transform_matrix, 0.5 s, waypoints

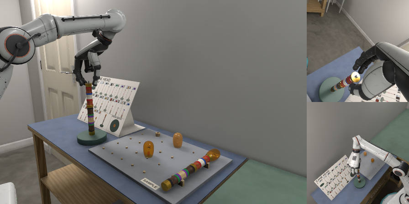R 520 283 287, 0 0 -100, -57 82 0, 41, tips 21 35 177, 34 97 178, 9 97 178, -14 58 93, -30 56 84. Base. Camera 220 -689 429, 54 80 -24, 83 -56 0
matrix: -0.823 -0.567 -0.004 0.520 -0.567 0.823 -0.002 0.283 0.004 0.001 -1.000 0.287; gripper: 0.041; thumb: 0.021 0.035 0.177; index: 0.034 0.097 0.178; middle: 0.009 0.097 0.178; ring: -0.014 0.058 0.093; little: -0.030 0.056 0.084
base: 0.000 0.000 0.000

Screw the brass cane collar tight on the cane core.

matrix: -0.831 -0.557 -0.010 0.519 -0.556 0.831 -0.005 0.282 0.011 0.002 -1.000 0.286; gripper: 0.029; thumb: 0.021 0.041 0.177; index: 0.034 0.090 0.178; middle: 0.009 0.091 0.178
